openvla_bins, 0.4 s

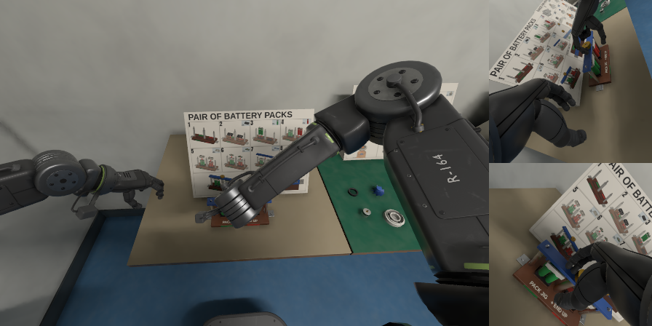R -40 125 551, 0 67 74, -16 -73 67, 41, tips 12 12 104, 20 66 105, 6 66 105, -8 34 55, -18 33 50. L -256 99 513, 0 68 74, -78 46 -43, 40, tips 12 -13 104, 19 -66 105, 5 -66 105, -8 -34 55, -18 -33 50. Base. Camera 601, 0 -68 -74

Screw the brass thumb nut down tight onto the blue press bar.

147 114 140 128 128 128 134 128 128 128 128 128 128 128 125 128 128 128 128 128 128 128 129 128 128 128 128 128 127 128 128 128 128 128 128 128 128 128 128 128 128 128 128 128 128 128 128
